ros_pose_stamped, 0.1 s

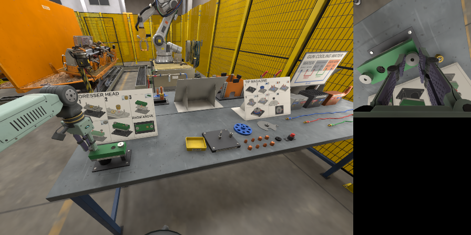R 691 254 124, 0 0 -100, 50 87 0, 25. Base. Camera 241 -23 533, 79 -22 -57, -26 -96 0
pose: {position: {x: 0.6909, y: 0.2536, z: 0.1241}, orientation: {x: -0.258, y: -0.966, z: -0.002, w: 0.000}}
gripper: {position: 0.0250}
base: {forward: 0.0000, left: 0.0000, turn_left: 0.000}

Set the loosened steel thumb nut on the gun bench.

pose: {position: {x: 0.6905, y: 0.2537, z: 0.1403}, orientation: {x: -0.294, y: -0.956, z: -0.002, w: 0.000}}
gripper: {position: 0.0193}
base: {forward: -0.0001, left: 0.0000, turn_left: 0.000}
